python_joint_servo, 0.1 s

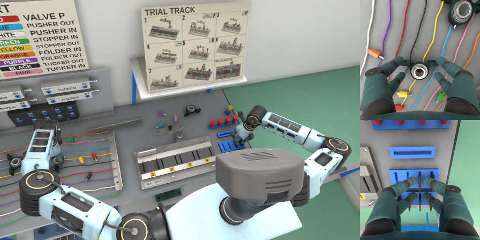R joints 43 77 -65 112 -107 75 -55, 395 -352 65, 0 0 -100, 0 -100 0, 11, tips 19 -14 131, 19 14 131, -19 14 131, -19 -14 131. L joints 87 55 -117 62 -88 68 31, 506 495 55, -8 19 -98, 93 37 0, 64, tips 19 40 131, 19 -40 131, -19 -40 131, -19 40 131. Torso joints 792. Base. Camera -3 254 1107, 46 -29 -84, -30 -94 15
right.servo_j([0.753, 1.341, -1.130, 1.950, -1.869, 1.302, -0.962])
right.gripper.move(0.011)
right.move_thumb(0.019, -0.014, 0.131)
right.move_index(0.019, 0.014, 0.131)
right.move_middle(-0.019, 0.014, 0.131)
right.move_ring(-0.019, -0.014, 0.131)
left.servo_j([1.511, 0.960, -2.048, 1.086, -1.541, 1.190, 0.545])
left.gripper.move(0.064)
left.move_thumb(0.019, 0.040, 0.131)
left.move_index(0.019, -0.040, 0.131)
left.move_middle(-0.019, -0.040, 0.131)
left.move_ring(-0.019, 0.040, 0.131)
torso.move(0.792)
base.move(0.000, 0.000, 0.000)

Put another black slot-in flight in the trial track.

right.servo_j([0.749, 1.336, -1.134, 1.946, -1.874, 1.297, -0.960])
